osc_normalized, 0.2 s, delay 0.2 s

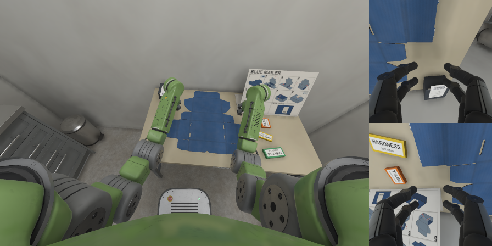R 592 -396 921, 31 -27 -91, 26 95 -19, 53, tips 18 -35 147, 18 34 147, -18 34 147, -18 -34 147. L 638 90 923, 34 17 -92, 0 98 18, 53, tips 18 34 147, 18 -34 147, -18 -34 147, -18 34 147. Base. Head 0 57. Camera 104 -1 1562, 54 0 -84, 0 -100 0

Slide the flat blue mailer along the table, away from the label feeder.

[-0.001, 0.007, 0.003, -0.005, 0.022, 0.019, 0.16, 0.000, 0.000, 0.000, 0.000, 0.000, 0.000, 0.000, 0.000, 0.000, 0.000, 0.000, 0.000, -0.002, -0.016, 0.010, 0.004, 0.015, -0.009, 0.16, 0.000, 0.000, 0.000, 0.000, 0.000, 0.000, 0.000, 0.000, 0.000, 0.000, 0.000, 0.000, 0.000, 0.000, 0.000, 0.000, 0.000]
